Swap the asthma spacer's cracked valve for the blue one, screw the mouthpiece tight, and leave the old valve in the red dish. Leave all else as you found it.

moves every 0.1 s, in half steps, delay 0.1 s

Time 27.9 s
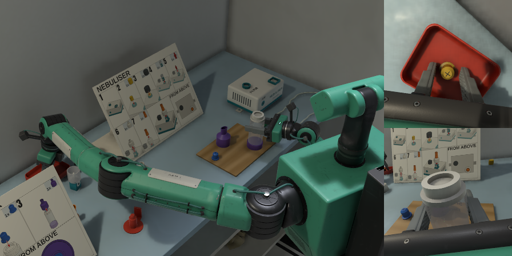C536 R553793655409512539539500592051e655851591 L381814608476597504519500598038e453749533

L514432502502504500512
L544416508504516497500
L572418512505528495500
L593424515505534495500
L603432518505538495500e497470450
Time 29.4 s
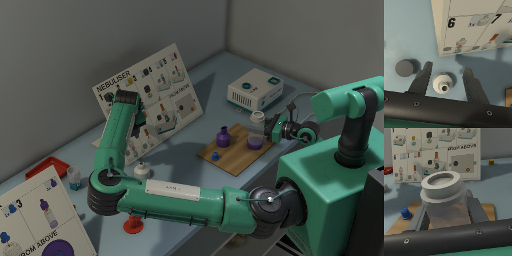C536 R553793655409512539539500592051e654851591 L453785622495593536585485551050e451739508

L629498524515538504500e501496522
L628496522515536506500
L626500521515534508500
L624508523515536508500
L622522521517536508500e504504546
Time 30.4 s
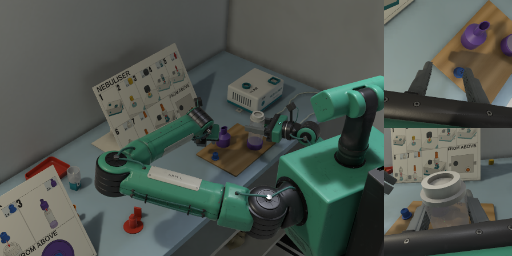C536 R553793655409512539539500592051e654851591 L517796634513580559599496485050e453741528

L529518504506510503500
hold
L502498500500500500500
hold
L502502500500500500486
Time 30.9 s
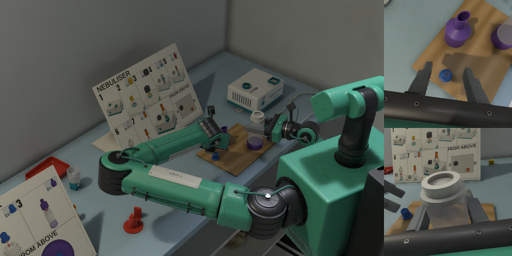C536 R553793655409512539539500592051e654851591 L524802635515577562597500477050e454745533

L502518500
L502536502
L505542503
L504536501e501514510
L502520500
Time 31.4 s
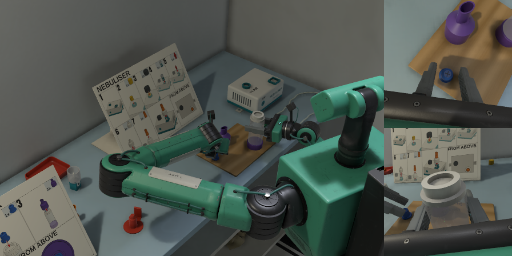C536 R553793655409512539539500592051e654851591 L525808636515577562597500477036e454749534

L502506500
hold
L502498500500500500480
hold
hold
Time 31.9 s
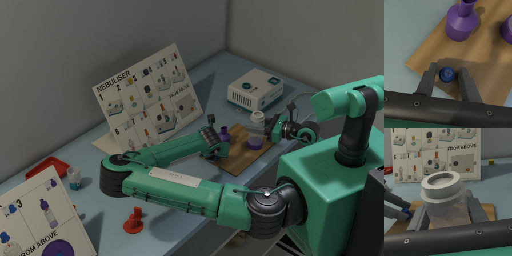C536 R553793655409512539539500592051e655851591 L525811636515577562597499477026e454750535

hold
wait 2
L506464501
L513428504
L528404512e511444519
L541392520
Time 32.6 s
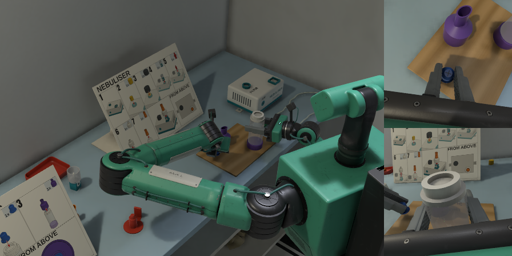C536 R553793655409512539539500592051e655851591 L526803636515577562597499477019e454746535

L548386524500500502500
L550388523
L552392525e534434544
L559400530
L574430536
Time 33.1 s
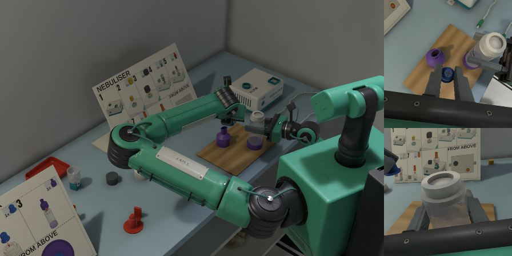C536 R553793655409512539539500592051e654851591 L538774642515577562597500476019e461729545

L584470541
L584508541e555486579
L578532538e553498573
L554540525
L530536512500502500500
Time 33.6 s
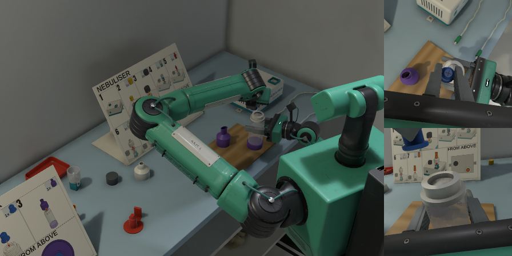C536 R553793655409512539539500592051e654851591 L559768653515577562597500476019e475721565

L510522503
hold
hold
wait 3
L500500498
hold
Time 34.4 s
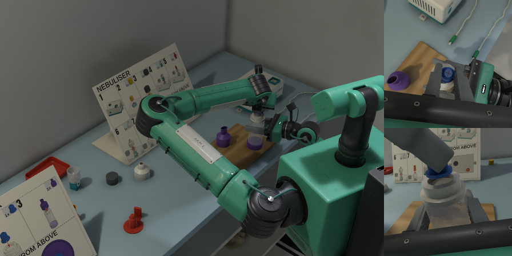C536 R553793655409512539539500592051e654851591 L563774655516577562597500476019e477724569

hold
L500498498
hold
hold
L500502500
L498504500
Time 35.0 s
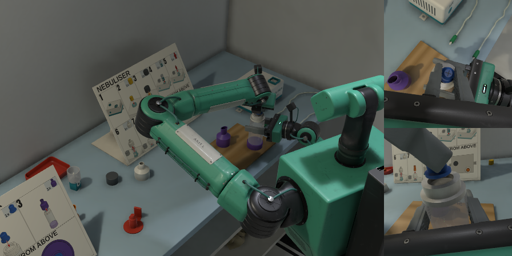C536 R553793655409512539539500592051e654851591 L563774655516577562597500476019e477724569

L500508500
L502510498
L502512498
L500510498
hold
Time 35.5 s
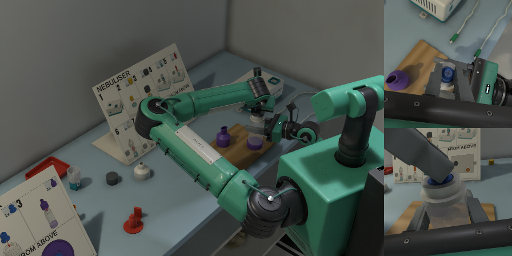C536 R553793655409512539539500592051e654851591 L562777655516577562597500476019e476726569

hold
hold
L502500500500500500519
hold
hold
hold
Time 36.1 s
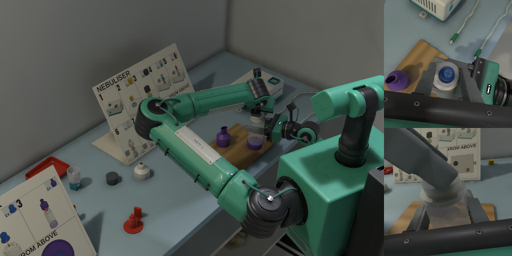C536 R553793655409512539539500592051e654851591 L562777655516577562597499476038e476726569

L500484498500498500500
L498460498498496500500
L484452500491488493540
L464466503480474485500e496484486
L448484505473462480500
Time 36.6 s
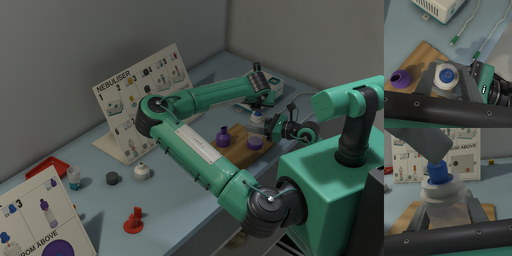C536 R553793655409512539539500592051e654851591 L561771655515578560598497480043e476723568

L440494506469454478500
L442506504465448481500
L448518503465446483500
L456530500468446484500
L462540499468444488500
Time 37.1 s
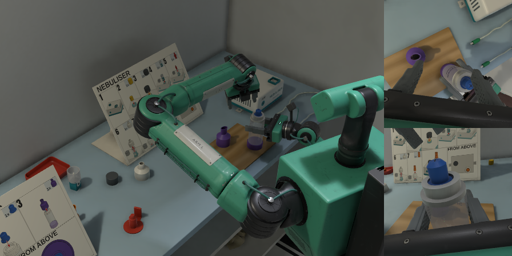C536 R553793655409512539539500592051e654851591 L546771656510591540594479526078e476723567

L465546499468444490500
L471552498469442492500e517508524
L473556496469442496500
L477558495472444500500
L481552495476452501500
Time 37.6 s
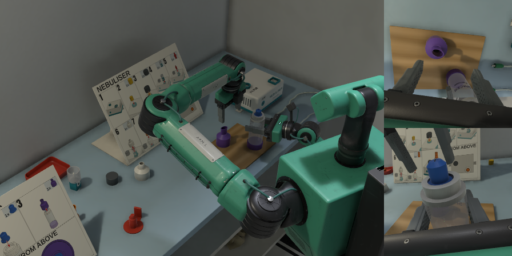C536 R553793655409512539539500592051e654851591 L537784656504599514564487576078e480725572

L485538496482462504500
L492522497488476504500
hold
hold
hold
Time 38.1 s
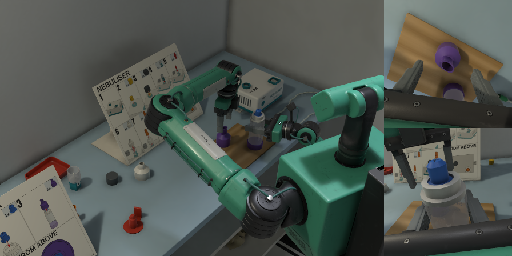C536 R553793655409512539539500592051e654851591 L533794656500600500538500592078e483728577

hold
L500526498
L500554498500500500490
L502568498
L502568498
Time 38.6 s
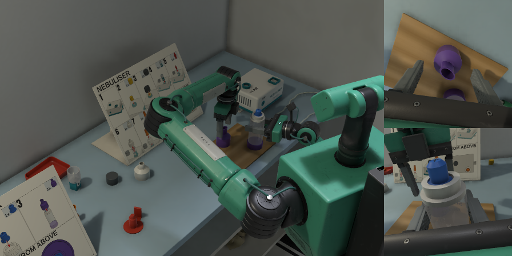C536 R553793655409512539539500592051e654851591 L533801656500600500539500592068e483731578

L502558498
L502542498
L502522498
L502508500
hold
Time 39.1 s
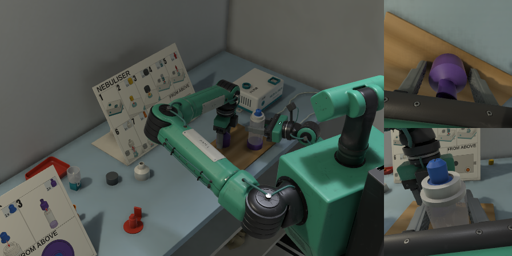C536 R553793655409512539539500592051e654851591 L533813655500600500539500592068e482738579

L500500498
L500498498500500500473
hold
hold
hold
